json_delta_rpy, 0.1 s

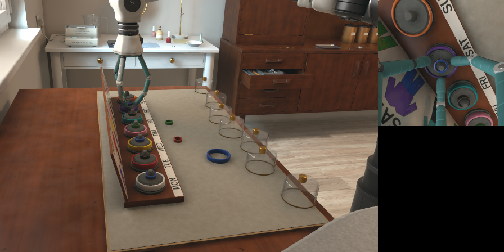R 594 -543 56, 0 0 -100, -20 98 0, 37, tips 0 -25 200, 21 13 199, -21 13 199. Base. Camera 1024 429 438, -52 -76 -40, -84 54 6

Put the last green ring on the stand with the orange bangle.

{"arm": {"position": {"x": -2.5, "y": 3.3, "z": 10.2}}}
